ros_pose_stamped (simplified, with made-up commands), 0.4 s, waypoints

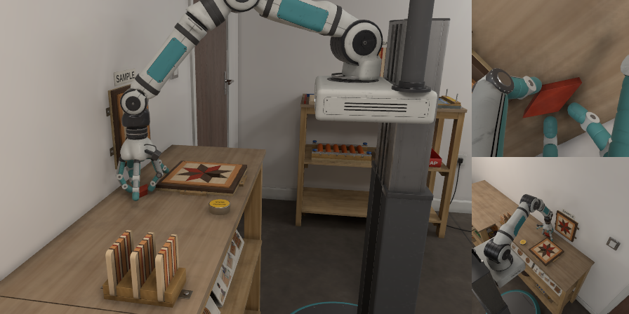R 658 184 25, 0 0 -100, 100 -3 0, 45, tips 0 -30 146, 113 -36 129, 18 25 146, -18 25 146, -112 -37 130. Base. Camera 188 1240 465, 17 -94 -30, -98 -17 0
pose: {position: {x: 0.6582, y: 0.1845, z: 0.0249}, orientation: {x: -0.716, y: -0.698, z: -0.001, w: 0.000}}
gripper: {position: 0.0448}
thumb: {thumb_x: 0.0000, thumb_y: -0.0304, thumb_z: 0.1459}
index: {index_x: 0.1129, index_y: -0.0363, index_z: 0.1291}
middle: {middle_x: 0.0182, middle_y: 0.0245, middle_z: 0.1463}
ring: {ring_x: -0.0178, ring_y: 0.0246, ring_z: 0.1464}
little: {little_x: -0.1121, little_y: -0.0365, little_z: 0.1299}
base: {forward: 0.0000, left: 0.0000, turn_left: 0.000}

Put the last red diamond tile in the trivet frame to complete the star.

pose: {position: {x: 0.6583, y: 0.1843, z: 0.0197}, orientation: {x: -0.717, y: -0.697, z: -0.001, w: 0.000}}
gripper: {position: 0.0439}
thumb: {thumb_x: 0.0000, thumb_y: -0.0296, thumb_z: 0.1459}
index: {index_x: 0.1131, index_y: -0.0363, index_z: 0.1296}
middle: {middle_x: 0.0172, middle_y: 0.0235, middle_z: 0.1463}
ring: {ring_x: -0.0168, ring_y: 0.0236, ring_z: 0.1464}
little: {little_x: -0.1127, little_y: -0.0368, little_z: 0.1293}
base: {forward: 0.0000, left: -0.0002, turn_left: 0.000}
